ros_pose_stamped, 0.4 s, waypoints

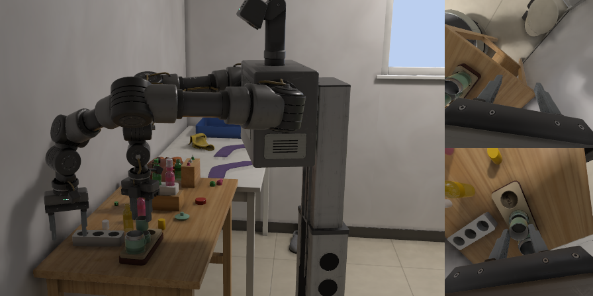R 464 16 111, 0 0 -100, -90 43 0, 39. L 641 220 152, 0 0 -100, 97 25 0, 68. Camera 309 1539 733, -6 -96 -26, -100 7 0
right_pose: {position: {x: 0.4643, y: 0.0160, z: 0.1109}, orientation: {x: 0.533, y: -0.846, z: 0.001, w: 0.001}}
right_gripper: {position: 0.0391}
left_pose: {position: {x: 0.6408, y: 0.2199, z: 0.1516}, orientation: {x: 0.612, y: 0.791, z: 0.001, w: 0.001}}
left_gripper: {position: 0.0675}

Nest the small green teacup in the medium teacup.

right_pose: {position: {x: 0.4644, y: 0.0161, z: 0.0989}, orientation: {x: 0.534, y: -0.846, z: -0.001, w: 0.001}}
right_gripper: {position: 0.0293}
left_pose: {position: {x: 0.6400, y: 0.2209, z: 0.1517}, orientation: {x: 0.612, y: 0.791, z: 0.002, w: -0.002}}
